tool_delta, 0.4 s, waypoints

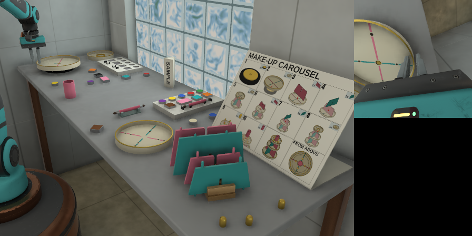R -706 459 1625, -1 100 0, -90 0 -45, 17. Base. Camera 516, 0 43 90, 100 0 0

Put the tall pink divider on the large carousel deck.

R628464464500500524508 B500500500
